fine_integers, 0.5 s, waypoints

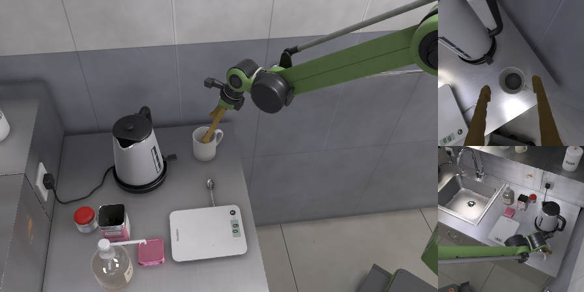R 130 -910 141, 16 -35 -92, -91 -42 0, 96. Camera 875 -326 1145, -53 -39 -76, -61 80 2
12999,-91039,14106,24379,-15543,4871,9600

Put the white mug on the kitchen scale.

13561,-93480,8461,24318,-15617,4850,9600
